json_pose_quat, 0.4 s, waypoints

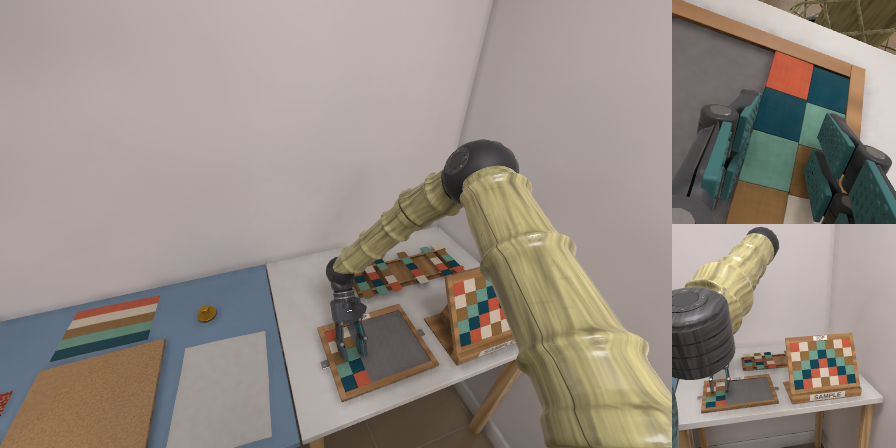R 609 -71 41, -64 -13 -76, -28 96 8, 45. Base. Camera 139 -4 802, 83 -3 -56, -4 -100 0
{"arm": {"position": [0.609, -0.071, 0.041], "rotation": [0.345, 0.147, -0.927, 0.013], "gripper": 0.045}, "base": [0.000, 0.000, 0.000]}

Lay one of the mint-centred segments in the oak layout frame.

{"arm": {"position": [0.615, -0.076, 0.065], "rotation": [0.343, 0.132, -0.930, 0.006]}}
